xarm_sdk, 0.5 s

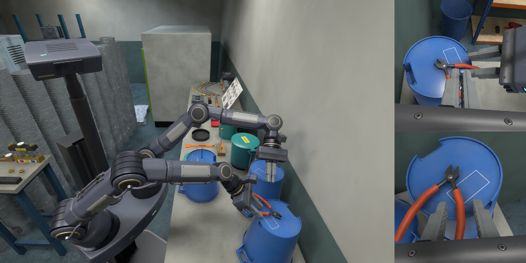R 618 196 262, 70 18 -69, 24 -97 -1, 34. L 623 276 359, 26 -70 -66, -91 -40 7, 3. Base. Camera 650 -318 908, -43 72 -54, 86 52 0
right.set_servo_cartesian([617.8, 196.3, 261.9, -179.3, -46.2, 13.5])
right.set_gripper_position(262)
left.set_servo_cartesian([623.0, 275.7, 358.9, 174.1, -48.1, -61.8])
left.set_gripper_position(24)
base.move(0.0, 0.0, 0.0)

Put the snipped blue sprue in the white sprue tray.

right.set_servo_cartesian([617.6, 195.6, 252.9, -179.4, -46.2, 13.5])
left.set_servo_cartesian([623.2, 275.5, 358.9, 174.1, -48.1, -61.8])
left.set_gripper_position(1)
base.move(0.2, -0.1, 0.0)
